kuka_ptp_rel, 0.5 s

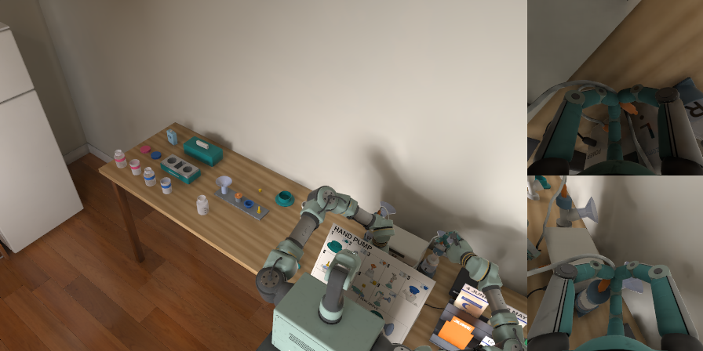R joints 77 48 -70 90 -92 38 -114, 678 -149 229, 61 70 -37, 74 -67 -6, 0, tips 0 -10 132, 6 4 133, -4 4 133. L joints 107 10 -127 85 -90 67 123, 548 44 45, 7 -1 -100, 25 97 1, 0, tips 0 12 132, 2 -1 132, -7 -5 131. Torso joints 363. Base. Camera -574 -205 1468, 60 45 -67, 61 -79 1

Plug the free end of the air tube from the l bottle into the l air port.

R: PTP_REL {A1 -0.14, A2 1.01, A3 0.18, A4 1.05, A5 0.10, A6 0.10, A7 0.12}
R: GRIP(30.2)
L: PTP_REL {A1 -0.05, A2 0.05, A3 -0.01, A4 -0.05, A5 0.01, A6 -0.02, A7 -0.09}
L: GRIP(13.4)
